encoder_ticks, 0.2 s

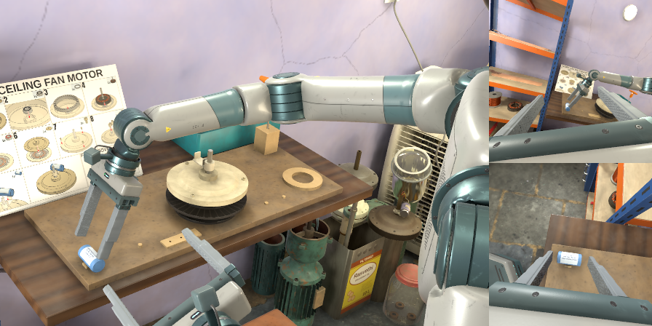R joints 70 24 -81 69 -102 63 -14, 766 -86 76, 20 32 -93, 84 -54 -1, 84. L joints -6 20 16 144 -114 58 4, 502 203 307, 77 -63 -8, -55 -72 43, 128. Torso joints 759. Base. Camera 190 914 920, 23 -85 -48, -95 -31 10
2847,2317,1123,2833,891,2762,1888,84,1976,2277,2228,3688,754,2710,2092,128,759,0,0,2048

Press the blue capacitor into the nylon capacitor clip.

2829,2305,1119,2811,883,2743,1877,84,1976,2277,2228,3688,754,2710,2092,128,759,0,0,2048
